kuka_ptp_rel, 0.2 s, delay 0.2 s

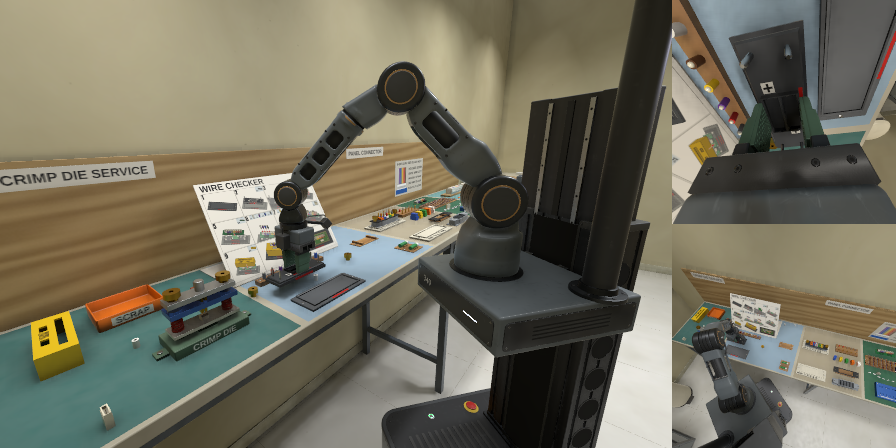R joints 20 35 102 0 43 124, 495 -162 60, 0 0 -100, -59 81 0, 37. Torso joints 467. Base. Camera 539 588 366, -19 -95 -26, -98 21 -3

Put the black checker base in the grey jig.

PTP_REL {A1 -0.97, A2 -3.59, A3 6.76, A4 -0.04, A5 -3.17, A6 1.01}
GRIP(0.5)
